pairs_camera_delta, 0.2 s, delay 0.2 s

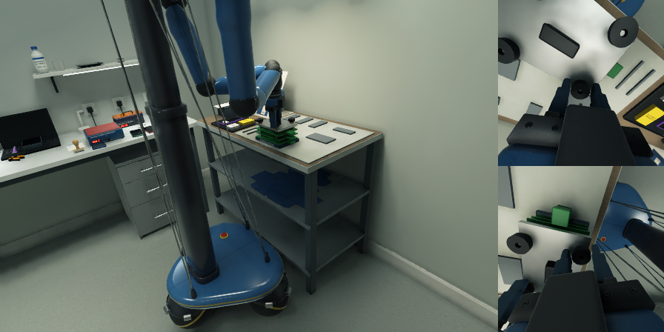R 122 -193 1262, 10 89 44, -51 43 -75, 38. L 132 -262 1400, 10 89 44, -83 -17 53, 38. Base. Camera 1296, -10 -89 -44

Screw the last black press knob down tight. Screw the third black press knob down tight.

R: position x=+0 y=+0 z=-1 rotation rx=-4.9 ry=-44.7 rz=-22.1 | L: position x=+0 y=+0 z=-1 rotation rx=-4.9 ry=-44.5 rz=-22.0 | base forward=+0 left=+0 turn_left=+0.0
